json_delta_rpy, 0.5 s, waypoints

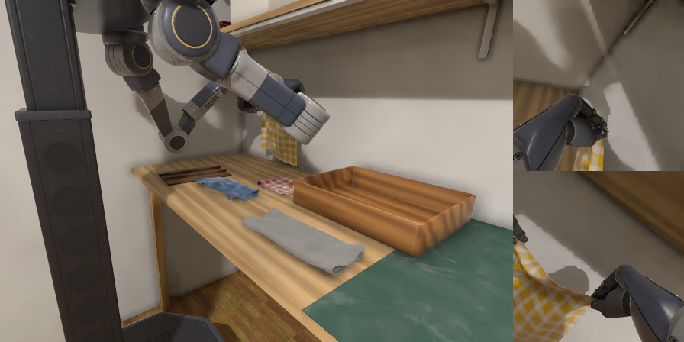R 618 79 1039, 63 13 -77, 75 16 64, 0, tips 14 39 125, 21 49 125, 4 48 125, -13 47 122, -28 49 109. L 617 293 1037, 91 -16 -38, -5 -96 28, 0, tips 16 -39 126, 22 -51 126, 3 -47 126, -13 -47 122, -28 -49 109. Base. Camera -116 -705 1070, 56 78 -27, 81 -58 1

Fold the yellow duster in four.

{"right": {"position": {"x": 10.7, "y": -0.3, "z": 0.0}, "rotation": {"roll": 0.0, "pitch": -0.1, "yaw": -0.1}, "thumb": {"thumb_x": 3.0, "thumb_y": 17.0, "thumb_z": -5.6}, "index": {"index_x": -0.8, "index_y": -8.6, "index_z": -2.5}, "middle": {"middle_x": 0.3, "middle_y": -4.1, "middle_z": -2.0}, "ring": {"ring_x": 0.0, "ring_y": 0.7, "ring_z": 0.0}, "little": {"little_x": 0.0, "little_y": 0.7, "little_z": 0.0}}, "left": {"position": {"x": 10.2, "y": 1.3, "z": -0.3}, "rotation": {"roll": -9.3, "pitch": 1.1, "yaw": 2.7}, "thumb": {"thumb_x": 0.6, "thumb_y": -17.7, "thumb_z": -6.0}, "index": {"index_x": -2.5, "index_y": 10.0, "index_z": -3.7}, "middle": {"middle_x": 0.8, "middle_y": 3.9, "middle_z": -2.0}, "ring": {"ring_x": 0.0, "ring_y": 0.1, "ring_z": 0.0}, "little": {"little_x": 0.2, "little_y": -0.7, "little_z": 0.0}}}
